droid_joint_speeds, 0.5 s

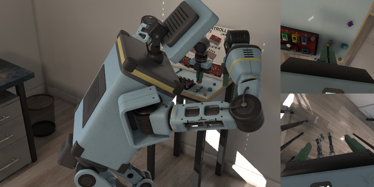R joints 135 31 -65 108 -66 116 -95, 412 -133 1102, 0 0 -100, 0 -100 0, 110. L joints -21 109 43 110 98 -76 78, 457 418 867, 1 0 -100, 71 -71 0, 4. Torso joints 351. Base. Camera -87 -1296 1757, 11 87 -48, 99 -12 0

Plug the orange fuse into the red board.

[0.00, 0.00, 0.00, 0.00, 0.00, 0.00, 0.00, 0.00, 0.40, -0.74, -0.03, 0.40, -0.28, -0.56, -0.10, 1.00, 0.000, 0.000, 0.000, 0.000]
